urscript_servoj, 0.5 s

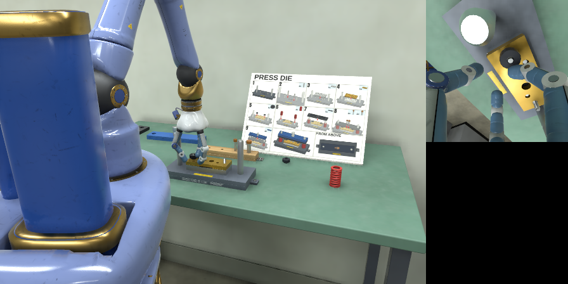R joints 30 23 -3 139 2 18 46, 313 -166 72, 0 -1 -100, 16 -99 1, 39, tips 0 -29 147, 21 12 144, -25 15 147. Torso joints 583. Base. Camera -652 -258 469, 94 3 -34, 3 -100 -3
servoj([0.5196, 0.4031, -0.0568, 2.4176, 0.0401, 0.3210, 0.8017])
rq_move(185)
set_thumb([0.000, -0.029, 0.147])
set_index([0.021, 0.012, 0.144])
set_middle([-0.025, 0.015, 0.147])
set_torso([0.583])
set_base([0.000, 0.000, 0.0000])

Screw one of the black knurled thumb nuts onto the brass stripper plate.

servoj([0.4079, 0.3960, -0.0643, 2.4494, 0.0535, 0.3024, 0.8876])
rq_move(169)
set_index([0.036, 0.008, 0.147])
set_middle([-0.024, 0.015, 0.147])
set_base([0.000, 0.000, 0.0002])
